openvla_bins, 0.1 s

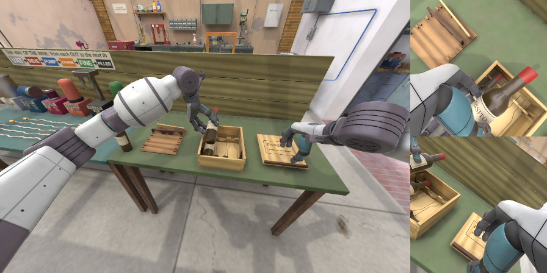R 327 55 524, 0 70 71, 4 -71 70, 54, tips 21 21 153, 34 95 155, 9 96 154. L 27 -48 668, 73 62 30, 59 -35 -73, 47, tips 23 -24 153, 34 -92 155, 9 -91 154. Base. Camera 554, 0 -77 -64

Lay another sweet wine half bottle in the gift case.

128 128 128 128 128 128 116 128 128 128 128 128 128 128 128 128 145 134 126 116 124 131 70 128 128 128 128 128 128 128 128 128 128 128 128
